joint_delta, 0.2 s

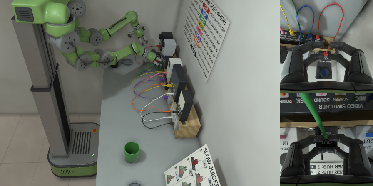R joints -45 25 31 30 -46 -56 -3, 689 175 168, 92 -1 -40, 1 100 0, 6, tips 18 -11 130, 18 12 130, -18 5 129, -18 -5 129. L joints 25 -16 70 62 41 -108 -67, 557 396 190, 46 10 -88, -21 98 0, 11, tips 18 13 130, 18 -13 130, -18 -13 131, -18 13 131. Torso joints 802. Base. Camera 316 -1140 1070, 12 73 -68, 99 -8 9

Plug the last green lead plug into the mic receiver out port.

R502506497497499504501494t500517488i500475483m500478483r500522483 L499503498498499501500499i500500500m500500500r500500500 B500500500
